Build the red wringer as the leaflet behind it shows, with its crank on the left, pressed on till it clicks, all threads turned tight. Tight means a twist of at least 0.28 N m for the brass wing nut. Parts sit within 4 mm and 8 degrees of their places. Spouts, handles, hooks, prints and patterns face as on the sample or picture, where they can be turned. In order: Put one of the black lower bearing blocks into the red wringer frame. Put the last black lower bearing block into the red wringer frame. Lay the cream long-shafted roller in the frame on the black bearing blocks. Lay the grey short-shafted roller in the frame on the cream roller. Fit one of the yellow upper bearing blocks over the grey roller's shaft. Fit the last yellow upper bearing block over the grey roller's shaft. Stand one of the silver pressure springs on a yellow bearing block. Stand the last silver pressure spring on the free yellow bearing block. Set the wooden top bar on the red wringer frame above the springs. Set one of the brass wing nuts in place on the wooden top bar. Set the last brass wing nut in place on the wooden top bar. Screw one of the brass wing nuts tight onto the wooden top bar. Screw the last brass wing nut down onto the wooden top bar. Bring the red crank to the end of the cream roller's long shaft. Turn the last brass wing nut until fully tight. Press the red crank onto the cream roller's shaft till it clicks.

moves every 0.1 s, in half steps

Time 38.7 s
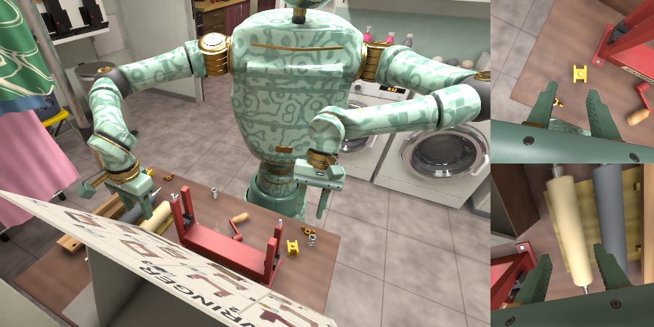C540 R434635354499600498410500543054e407577423 L540628350487592463403495522038e617558368

R500546500
R500564500499500502500
R500570500
R500564500
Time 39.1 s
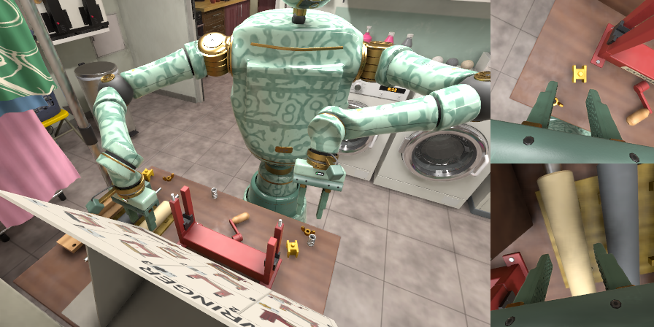C540 R434648354499600498410500543054e408583423 L540628350487592463403495522038e617558368

R500544500
R500526500
hold
R501502503
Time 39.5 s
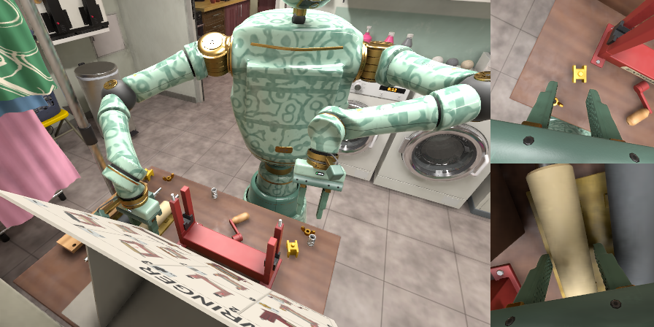C540 R434655354499600498410500543054e409586422 L540628350487592463403495522038e617558368

hold
R500498500
R500498500500500500460
R500498500500500500460
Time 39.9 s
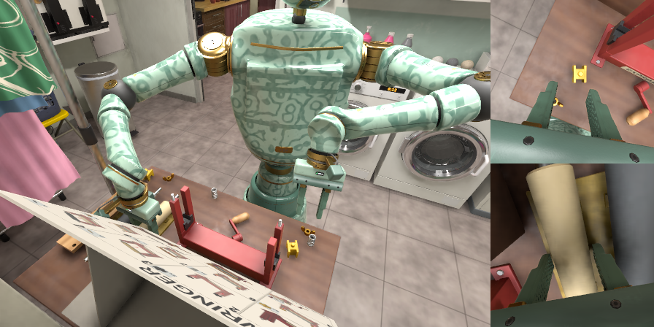C540 R434655354498600498410500543041e409586422 L540628350487592463403495522038e617558368

R500500500500500500460
hold
R500498500
R501484503
R501464503
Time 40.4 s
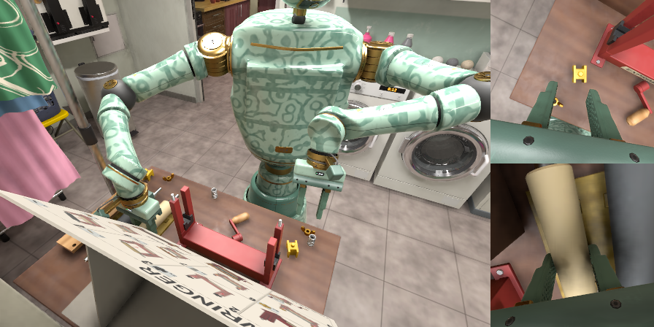C540 R434654354498600498410499543041e409585422 L540628350487592463403495522038e617558368

R503432508
R506402516
R510384524
R516378530
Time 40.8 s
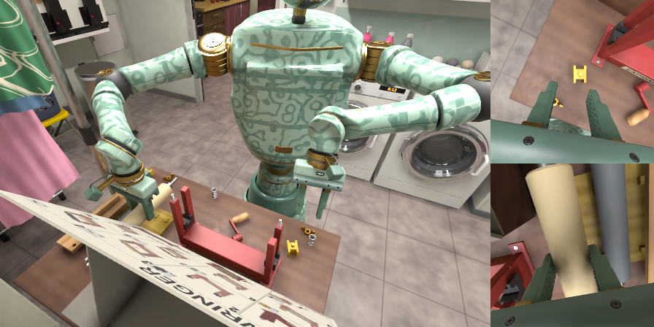C540 R435636357498600497410500543041e406578425 L540628350487592463403495522038e617558368

R522378535
R530380538
R538384540500498500500
R548388535500492500500
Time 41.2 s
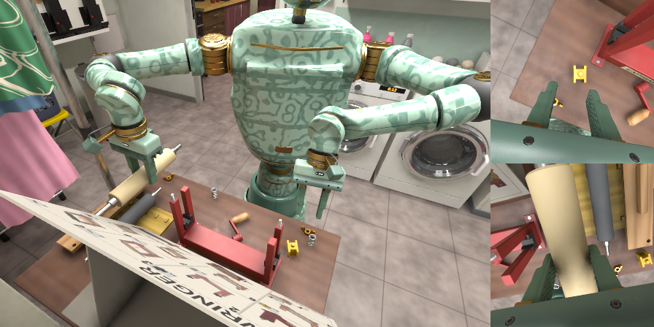C540 R441610365498600497409500542041e404568428 L540628350487592463403495522038e617558368

R558396527503470499500e510450476
R569410516503448499500e519456460
R579432498502438501500e531464441
R588452481502434501500
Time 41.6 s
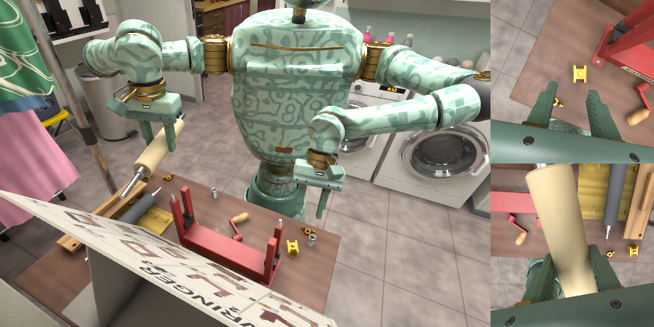C540 R453593369499600498401500516041e408559420 L540628350487592463403495522038e617558368

R592474462502432501500e554480418
R592494450500432500500e560494419
R587516441501432498500e570518416
R581530436501432498500e570530425
